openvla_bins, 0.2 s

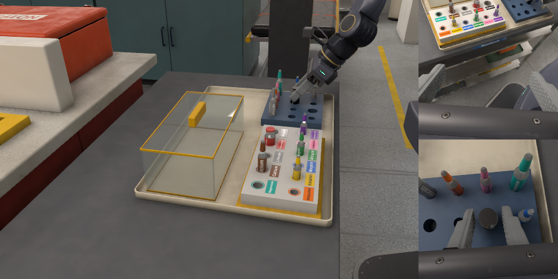R 237 -127 1054, -55 62 56, 27 -50 82, 35. L 431 -82 510, -47 31 83, 70 -45 56, 110. Camera 1287, -4 -86 -51

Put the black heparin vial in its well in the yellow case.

128 128 128 128 128 128 46 128 128 128 128 128 128 255
